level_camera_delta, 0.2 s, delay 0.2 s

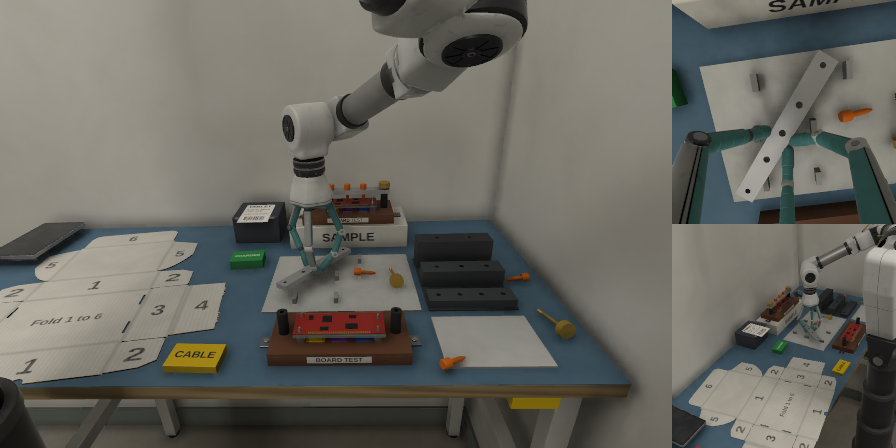R -57 403 688, 0 100 0, 77 -1 -63, 20, tips 0 -24 199, 7 10 196, -7 10 197. Base. Camera 435, -2 41 91, 100 4 0

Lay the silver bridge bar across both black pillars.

R501494495500503500485t500514496i498493498m502492498 B500500500
